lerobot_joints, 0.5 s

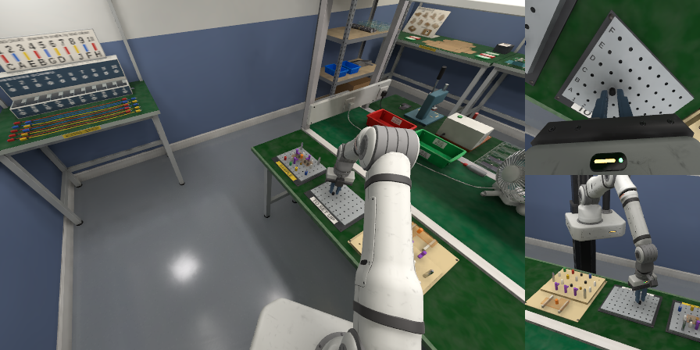R joints -5 60 77 0 44 2, 704 57 793, 0 0 -100, 7 -100 0, 17. Torso joints 518. Base. Camera 0 175 1551, 66 22 -72, 31 -95 0
{"j1.pos": -5.2, "j2.pos": 59.7, "j3.pos": 76.5, "j4.pos": -0.3, "j5.pos": 44.0, "j6.pos": 1.6, "grip.pos": 15, "t1.pos": 518.4, "forward.pos": 0.0, "left.pos": 0.0, "turn_left.pos": 0.0}

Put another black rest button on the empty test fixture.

{"j1.pos": -1.6, "j2.pos": 51.4, "j3.pos": 89.5, "j4.pos": -0.4, "j5.pos": 39.3, "j6.pos": -1.9, "grip.pos": 20, "t1.pos": 518.3, "forward.pos": -0.1, "left.pos": 0.0, "turn_left.pos": 0.0}
